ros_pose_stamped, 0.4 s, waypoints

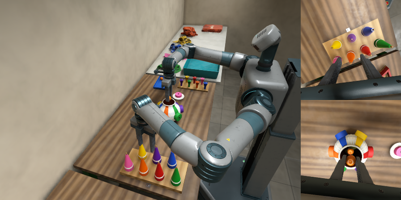R 557 11 183, 0 0 -100, -13 -99 0, 31. L 546 462 206, 0 0 -100, -96 26 0, 62. Base. Camera 285 1012 930, 31 -75 -59, -94 -34 -5
right_pose: {position: {x: 0.5566, y: 0.0110, z: 0.1827}, orientation: {x: 0.998, y: -0.067, z: 0.000, w: 0.001}}
right_gripper: {position: 0.0313}
left_pose: {position: {x: 0.5463, y: 0.4618, z: 0.2065}, orientation: {x: 0.606, y: -0.795, z: 0.001, w: 0.002}}
left_gripper: {position: 0.0620}
base: {forward: 0.0000, left: 0.0000, turn_left: 0.000}

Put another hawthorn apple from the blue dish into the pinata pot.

right_pose: {position: {x: 0.5570, y: 0.0119, z: 0.1463}, orientation: {x: 0.998, y: -0.067, z: -0.001, w: 0.000}}
right_gripper: {position: 0.0286}
left_pose: {position: {x: 0.5464, y: 0.4622, z: 0.2063}, orientation: {x: 0.606, y: -0.795, z: 0.001, w: 0.002}}
base: {forward: 0.0000, left: 0.0001, turn_left: 0.000}
